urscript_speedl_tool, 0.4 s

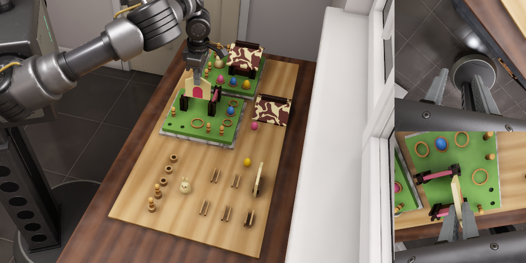R 4 824 1010, 0 100 0, -26 0 -97, 8. L -229 796 1319, 0 100 0, 29 0 -96, 40. Camera 1006, 0 73 69, 100 0 0

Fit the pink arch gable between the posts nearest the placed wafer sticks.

speedl(in_tool([-0.001, 0.000, 0.003, 0.00, 0.00, 0.02]), a=5) # right
rq_move(235) # right
speedl(in_tool([0.000, 0.000, 0.000, 0.00, 0.00, 0.00]), a=5) # left
rq_move(162) # left
